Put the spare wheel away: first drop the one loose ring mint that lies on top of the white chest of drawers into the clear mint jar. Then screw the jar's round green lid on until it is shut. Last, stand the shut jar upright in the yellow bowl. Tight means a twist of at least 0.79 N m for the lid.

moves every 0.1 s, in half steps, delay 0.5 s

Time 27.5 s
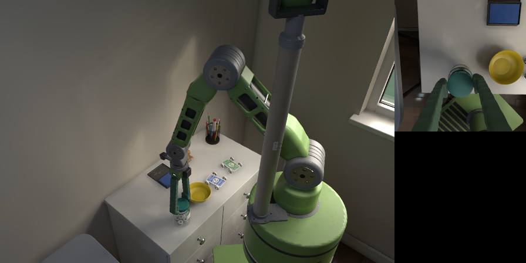C539 R481802490500600500554500584065e518631478

R498508499
R500510500
R500508500
R500508500
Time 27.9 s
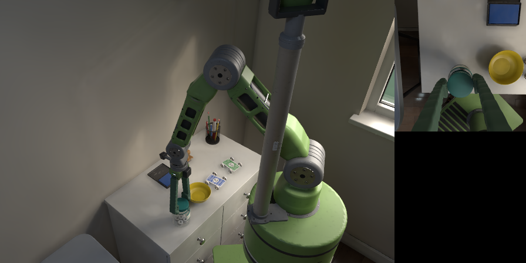C539 R481802490500600500554500584065e518631478

R500508500
R500508500
R500500500
hold
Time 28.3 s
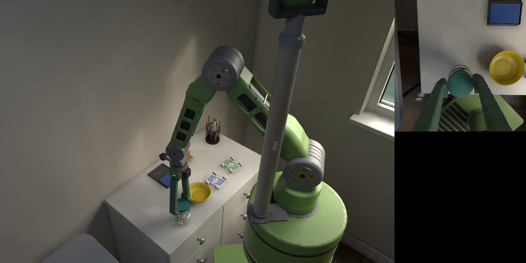C539 R481803490500600500554500584065e517632478

hold
hold
hold
hold
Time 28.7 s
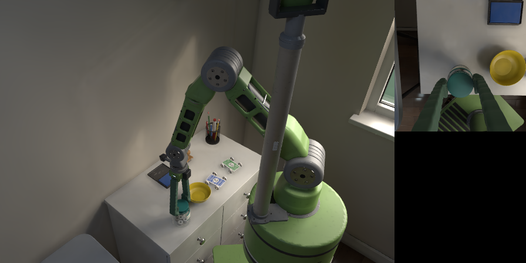C539 R481804490500600500554500584065e517632478

R500502500500502500500
R500506500500516500500
R500512500500534500500
R500516500500554500500
R500518500500572500500
R500518500500578500500
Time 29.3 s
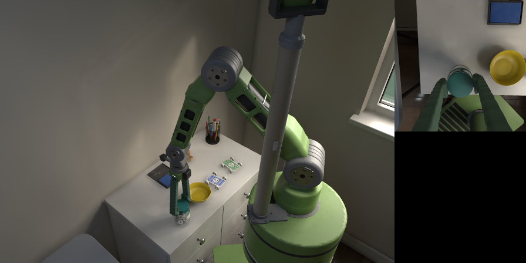C539 R481804490500600500555500584065e516633478

R498520499500578500500
R498520499500578500500
R498520499499580502500
R498520499499580502500
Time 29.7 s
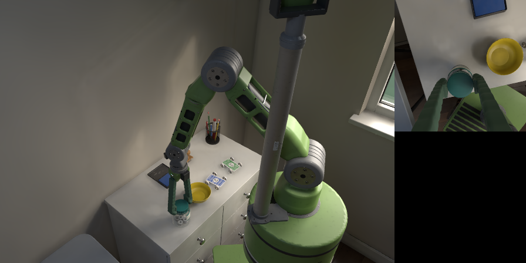C539 R481804490500600500582500557065e516633478

R498522499500578500500
R497522498500578500500
R498522499499580502500
R497522501499580502500
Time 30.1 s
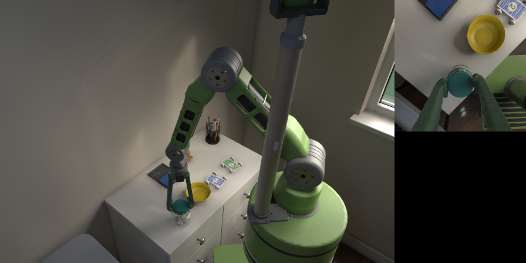C539 R481804490500600500600500500065e516633478

R496522500500580500500
R496522500500578500500
R496522500502578501500
R497522501502580501500
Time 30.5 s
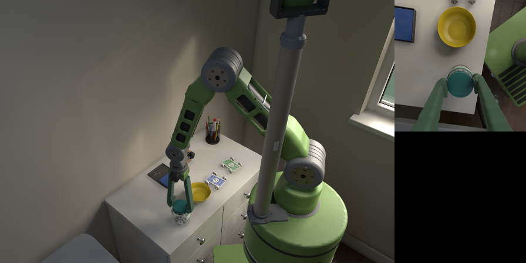C539 R481805490500600500583500444065e516633479

R495522501500580500500
R496522502500580500500
R496522502502578501500
R496520502502578501500
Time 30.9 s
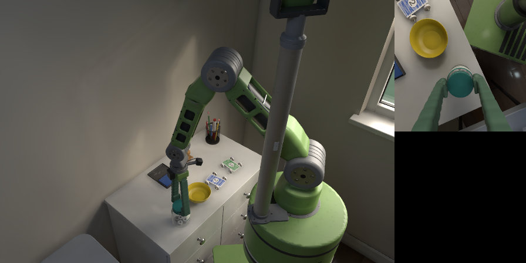C539 R481805490500600500544500410065e516633479

R496520502500580500500
R495520504500580500500
R496520502500578500500
R498520503500578500500
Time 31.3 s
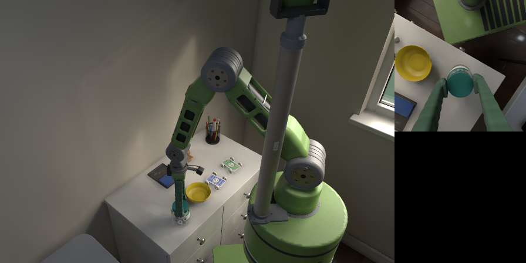C539 R481805490500600500478500402065e516633478

R498518503500580500500
R500518504500580500500
R501518503500578500500
R501518503500578500500
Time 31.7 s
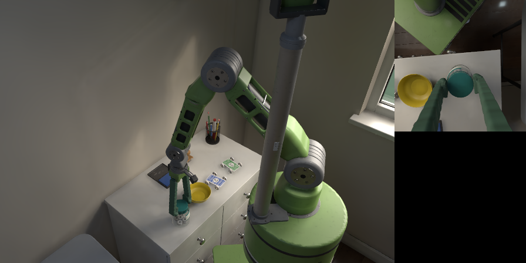C539 R481805490500600500427500432065e516633478

R501516503500578500500
R501516503500568500500
R503516502500556500500
R504518500500544500500
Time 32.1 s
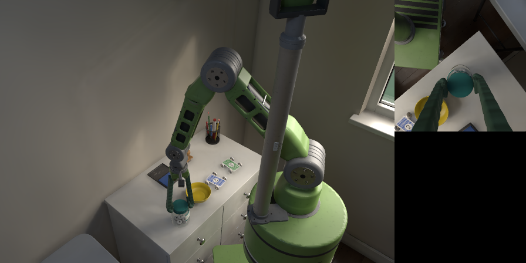C539 R481805490500600500401500485065e516633479

R504516498498530499500
R504516498498516499500
hold
hold
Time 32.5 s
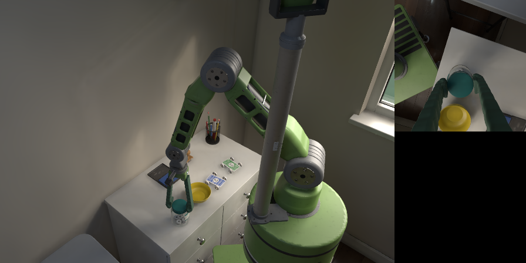C539 R480805491499600500407499536065e516633478

R499482502499498502500
R493464508500492504500
R476466525505472512500
R460482541511452520500
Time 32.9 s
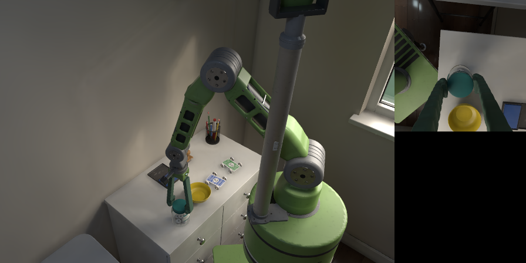C539 R480805491500600500412499548065e516633478

R458494545514448520500
R461498540517452519500
R467500534516460516500
R478500526513472510500
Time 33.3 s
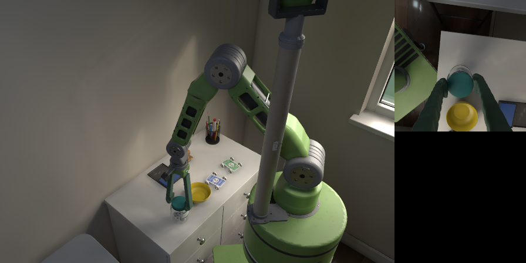C539 R478799493495600501408494539065e520629478

R487500518510482506500
R488500514509484505500
R486500513509484505500
R487502515509486505500
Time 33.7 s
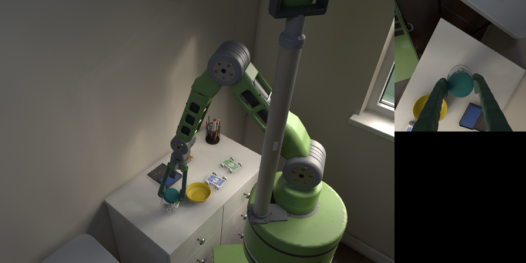C539 R470799501481598507402480506065e521629481

R489502515510486503500
R486500517513482505500
R473498531524470507500
R462500542533458507500
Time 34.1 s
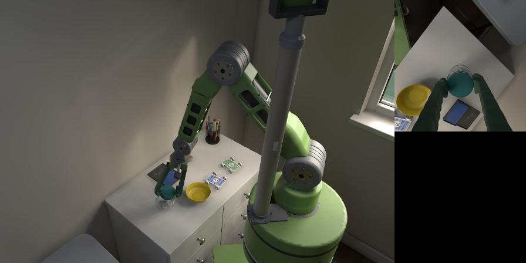C539 R466799505474596511404475487065e521630482

R456502548538452506500
R455502550544452504500
R456500548548454500500
R455498546549456499500
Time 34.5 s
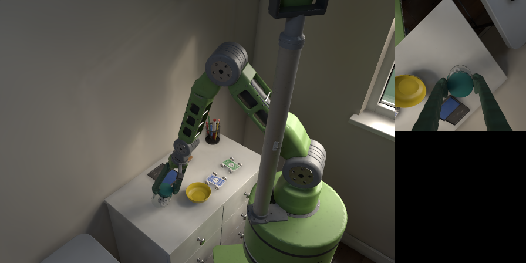C539 R462799510468593517409474468065e520631483

R456500544549458496500
R457502542547462495500
R459508539540470495500
R464514535530478496500
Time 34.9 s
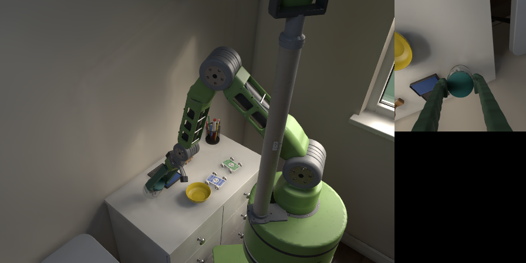C539 R452799521457584531428488431065e514637484

R471520527515488497500
R477524519
R488516509502500501500
hold
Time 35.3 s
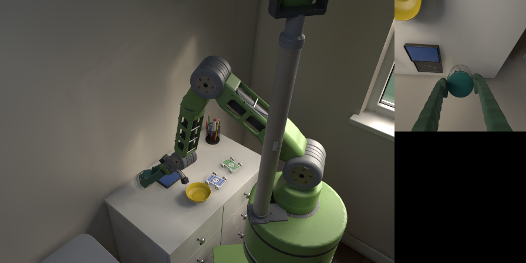C539 R442800531449573545451517415065e507646485

hold
hold
hold
R499502502
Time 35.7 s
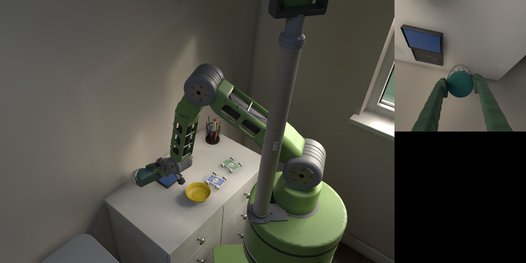C539 R437804535447571547455524414065e503652487

R496504502
R495506504
R495504504
R495502504
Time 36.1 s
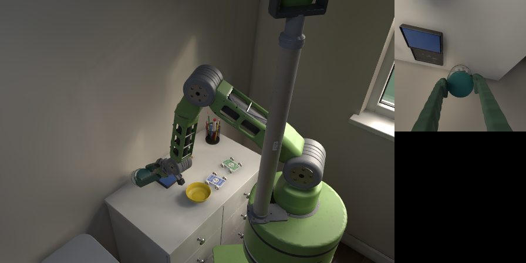C539 R437804535447570547455524414065e503652487

R494502506
R492502507
R491500508
R492498507
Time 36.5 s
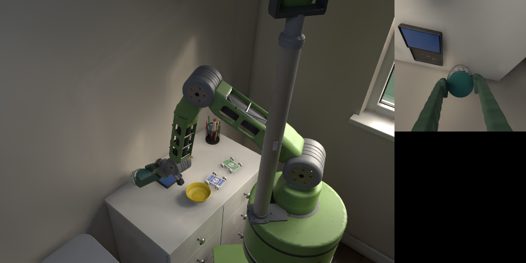C539 R436805536447571547455524414065e503654488

R492500507
R491500508
R500500500
hold
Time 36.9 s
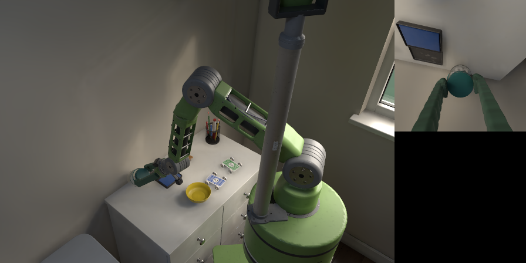C539 R435806537447570547455524414065e502654489

hold
R500498500500500500500
hold
R500500500
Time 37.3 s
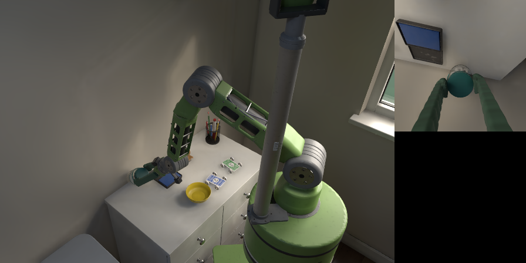C539 R434806538448571547456524414065e503654489

R497502501
R493510505
R486516513
R480522518
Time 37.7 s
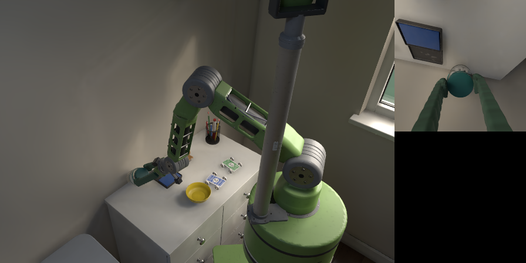C539 R435806538447571547456524414065e503654489

R476528521
hold
R476528521499502502500
R475528523494508503500
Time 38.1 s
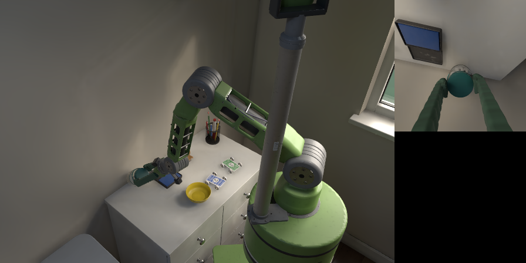C539 R434806538447571547456524414065e502655489

R475530523489514507500
R475530523487516511500
R475530523487518511500
R474530524485518510500
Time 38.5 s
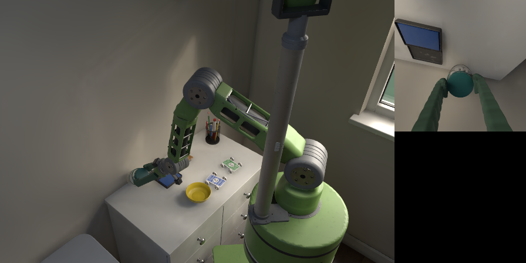C539 R434806538447570547455524414065e502656489

R475530523485518510500
R477530524488516509500
R475530523492512507500
R474530524492510507500
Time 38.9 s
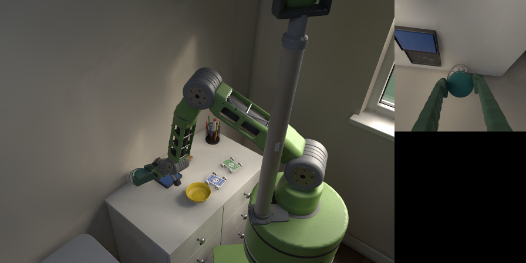C539 R434806538447570547446515417065e502656489

R495506504501498498500
hold
hold
hold
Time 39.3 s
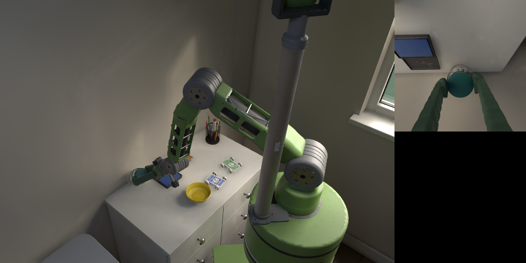C539 R434806538447570547440508421065e502656489

hold
R504488498
R515470490498502499500
R537452480493500496500
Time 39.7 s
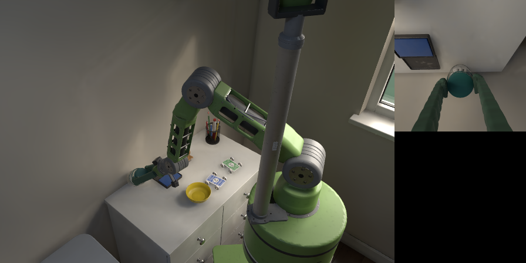C539 R434806538447570547440509420065e502655489

R558442476489496491500
R584458479481494482500
R602480483474494473500
R610488485471494470500
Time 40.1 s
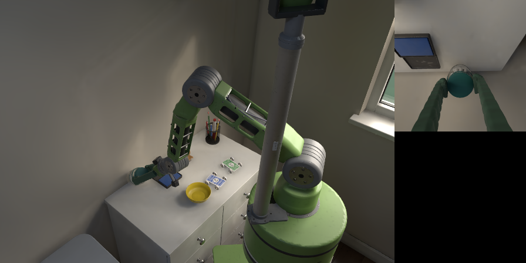C539 R435803537447571547440508420065e504652488

R615492486471494467500
R622492485473492463500
R627492488472492461500
R630492487472494461500
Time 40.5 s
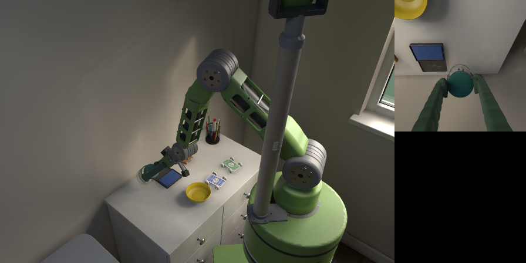C539 R452794532455582535444504417065e518635489

R627494488475496460500
R597502492482496467500
R563510495489498475500
R532510497
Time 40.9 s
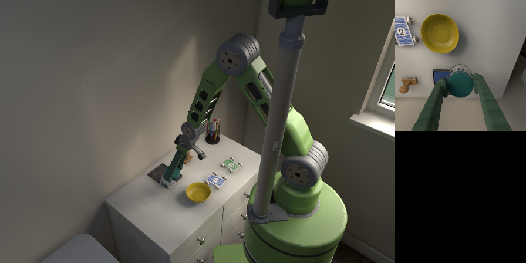C539 R478792528477596514449501414065e532626493

R510504499
hold
hold
R500500500498498499500
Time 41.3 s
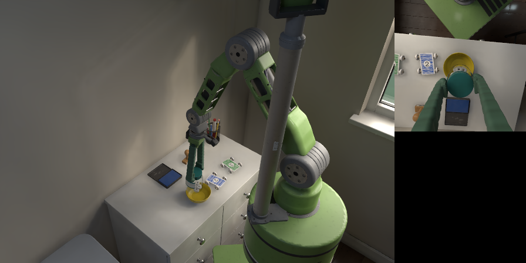C539 R499792526500600499452499412065e536625497

hold
R499510497
R501528491
R501540491
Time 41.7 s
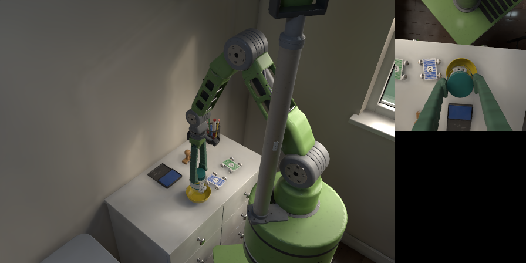C539 R501793526501600499452500412065e535626497

R500542496
R501530498
R500514500
R500502500
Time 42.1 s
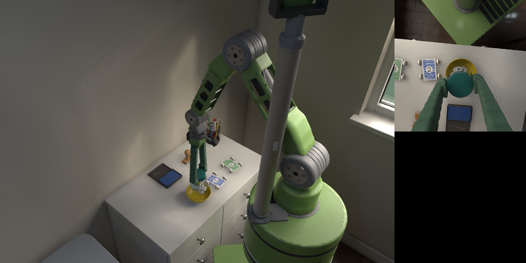C539 R501796525502600498452499412065e534628498

hold
hold
hold
R500502500
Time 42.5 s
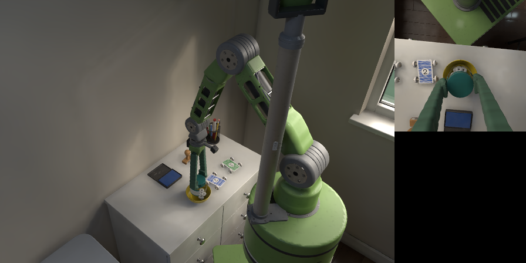C539 R501802525502600498452499412065e530632501

R500504500
R500506500
R500508500
R500508500
R500500500
hold
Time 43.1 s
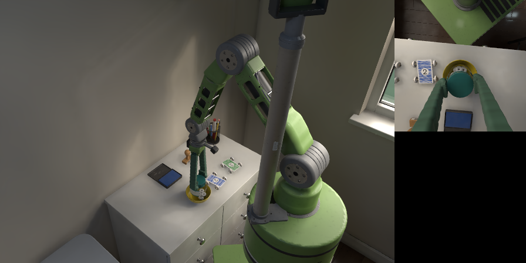C539 R501803525502600498452499412065e530632501

R500500500
hold
hold
hold
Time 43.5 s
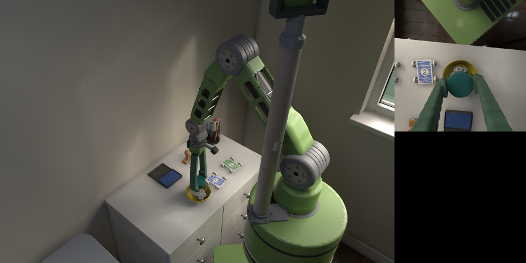C539 R501803525502600498452499412065e530632501

R500500500500500500534
hold
hold
hold
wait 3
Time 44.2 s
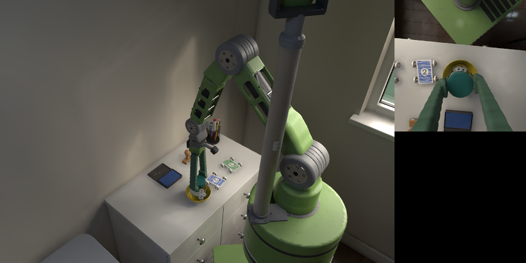C539 R501803525502600498452499412065e530632501

hold
hold
hold
R500488500
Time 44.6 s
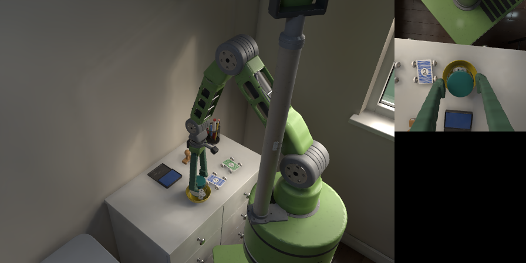C539 R501803525502600498452499412088e530632501

R500468500
R501450498502500501500
R500436500504500505500
R503426499509500512500
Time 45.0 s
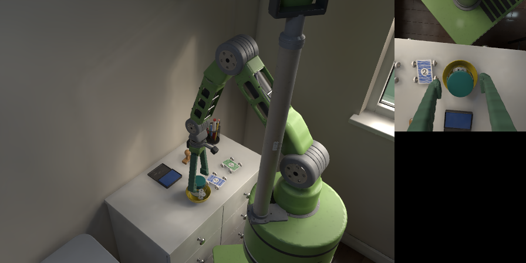C539 R501803525502600498452499412099e530632501

R506420497517502522500
R507426495522502526500
R506444494517500522500
R503468499511500513500
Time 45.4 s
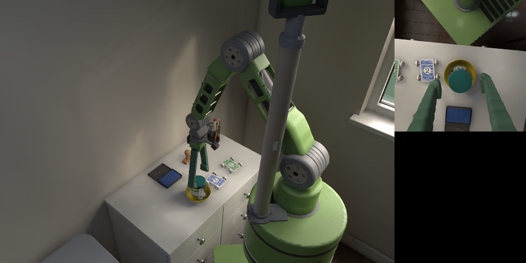C539 R500793525500600500452500412099e536625496

R500488500
hold
hold
hold
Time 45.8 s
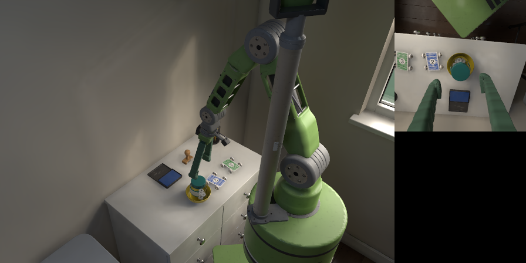C539 R502778524484598513451504413099e549614485

hold
hold
hold
hold
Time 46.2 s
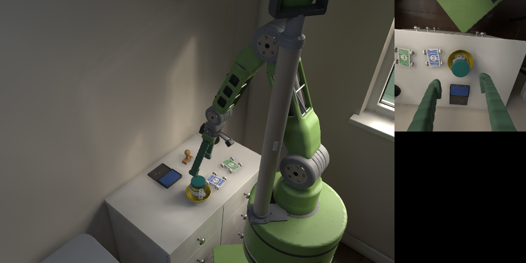C539 R502776524480597516451504413099e554611481

hold
hold
hold
hold
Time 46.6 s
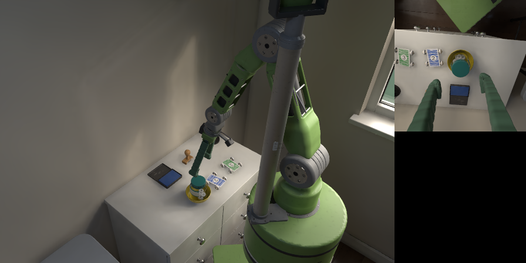C539 R502776524480597516451504413099e554611481

hold
hold
hold
hold
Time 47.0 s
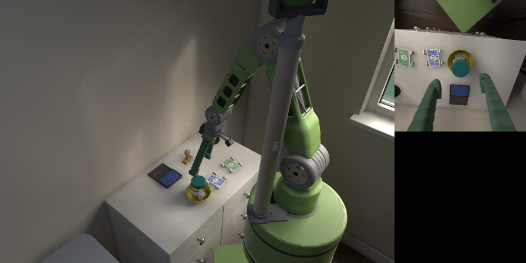C539 R502776524480597516451504413099e554611481

done
